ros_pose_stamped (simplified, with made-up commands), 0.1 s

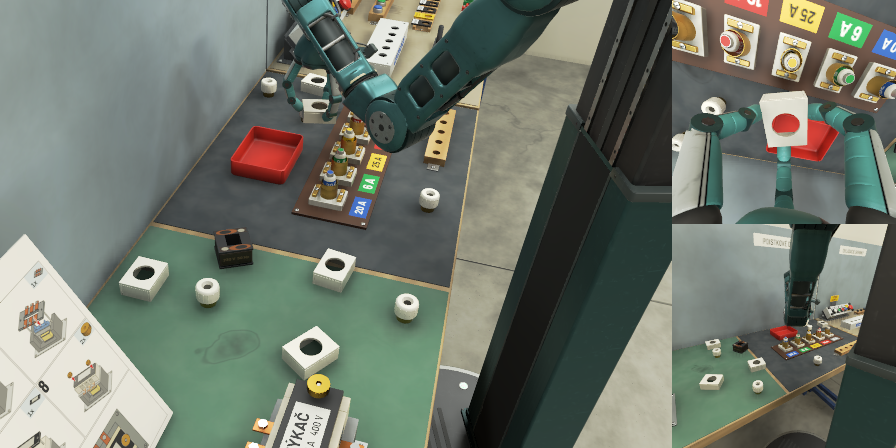R 299 -383 113, 0 0 -100, 56 83 0, 54, tips 0 -35 152, 32 18 152, -30 17 152. Base. Camera 423 771 749, -12 -77 -62, -99 10 8
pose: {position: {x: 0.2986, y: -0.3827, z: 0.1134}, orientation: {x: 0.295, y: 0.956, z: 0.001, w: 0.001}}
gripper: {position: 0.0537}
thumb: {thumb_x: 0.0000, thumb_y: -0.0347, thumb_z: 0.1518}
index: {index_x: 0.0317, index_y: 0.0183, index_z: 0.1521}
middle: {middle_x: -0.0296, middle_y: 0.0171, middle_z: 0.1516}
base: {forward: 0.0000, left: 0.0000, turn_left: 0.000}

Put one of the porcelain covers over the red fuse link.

pose: {position: {x: 0.2613, y: -0.4082, z: 0.1181}, orientation: {x: 0.371, y: 0.929, z: 0.002, w: 0.002}}
gripper: {position: 0.0391}
thumb: {thumb_x: 0.0000, thumb_y: -0.0248, thumb_z: 0.1490}
index: {index_x: 0.0171, index_y: 0.0098, index_z: 0.1471}
middle: {middle_x: -0.0180, middle_y: 0.0113, middle_z: 0.1477}
